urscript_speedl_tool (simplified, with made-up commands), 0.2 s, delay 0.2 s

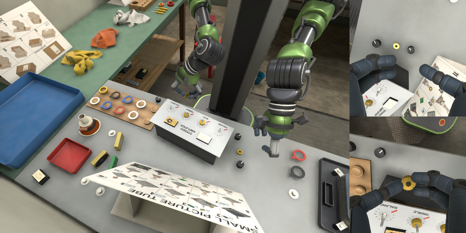R 30 587 526, 0 100 0, 99 0 -16, 12, tips 0 -15 129, 12 13 130, -12 14 130. L 259 537 278, 0 100 0, -2 0 -100, 34, tips 0 26 129, 12 -25 130, -12 -25 131. Base. Camera 703, -3 81 58, 100 4 0

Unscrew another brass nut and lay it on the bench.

right: speedl(in_tool([-0.002, 0.001, 0.156, 0.00, 0.00, 0.00]), a=5)
right: rq_move(255)
right: set_thumb([0.000, 0.000, 0.000])
right: set_index([0.000, 0.000, 0.000])
right: set_middle([0.000, 0.000, 0.000])
left: speedl(in_tool([0.000, 0.000, 0.000, 0.00, 0.00, 0.00]), a=5)
left: rq_move(186)
left: set_thumb([0.000, 0.000, 0.000])
left: set_index([0.000, 0.000, 0.000])
left: set_middle([0.000, 0.000, 0.000])
set_base([0.000, 0.000, 0.00])
